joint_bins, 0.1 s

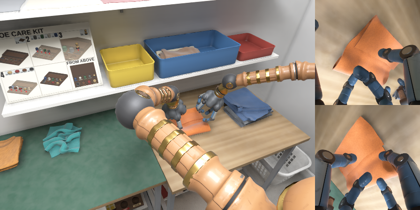R joints 26 93 -116 78 96 -41 -133, 867 -67 97, 29 29 -91, -95 -1 -30, 75, tips 0 -47 179, 51 0 186, 0 47 179, 0 0 156. L joints 27 97 -122 79 105 -36 -137, 864 103 98, 28 -29 -92, 95 -1 30, 75, tips 0 47 179, 134 0 165, 0 -47 179, 22 0 137. Torso joints 343. Base. Camera 79 498 920, 73 -26 -64, -33 -94 1

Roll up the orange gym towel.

125 128 127 125 132 123 126 98 128 128 128 132 128 128 128 128 128 130 128 127 125 128 128 126 130 122 127 98 128 128 128 128 128 128 128 128 128 128 128 128 128 128 128 128
